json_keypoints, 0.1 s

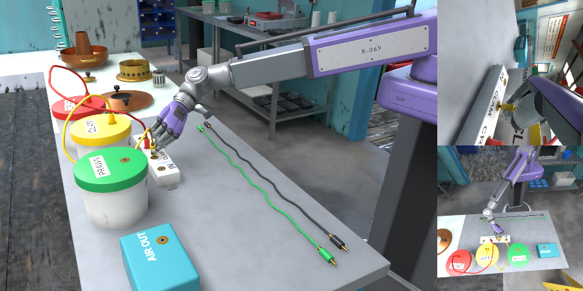R 670 -419 63, 62 -34 -71, 52 85 5, 0, tips 15 39 122, 15 64 122, 7 32 70, -8 28 64, -17 31 56. Base. Camera 1045 359 521, -54 -70 -47, -80 61 0
{"arm": {"points": [596.3, -378.4, 148.3, 665.0, -427.8, 62.6, 675.4, -410.8, 63.5], "thumb": [14.7, 38.5, 121.7], "index": [15.5, 63.7, 122.4], "middle": [6.9, 32.5, 69.5], "ring": [-7.6, 28.3, 63.8], "little": [-17.0, 30.9, 56.1]}, "base": [0.0, 0.0, 0.000]}

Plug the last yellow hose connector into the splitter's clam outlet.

{"arm": {"points": [596.3, -379.3, 141.7, 664.8, -428.8, 55.9, 675.3, -411.8, 56.7], "thumb": [17.2, 58.0, 113.2], "index": [18.5, 44.2, 116.9], "middle": [6.9, 31.9, 69.7], "ring": [-7.8, 28.4, 62.5], "little": [-15.9, 30.9, 56.8]}}
